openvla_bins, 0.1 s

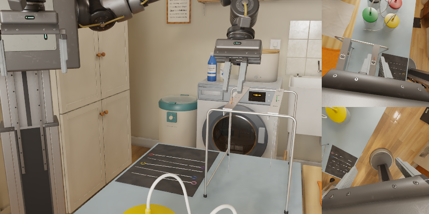R -273 -83 684, 0 97 24, -92 10 -37, 110. L 175 -48 770, -19 95 -23, -92 -9 38, 23. Camera 1263, -1 -97 -24

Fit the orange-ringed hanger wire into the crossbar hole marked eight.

128 128 128 128 128 128 255 128 133 129 128 128 128 54
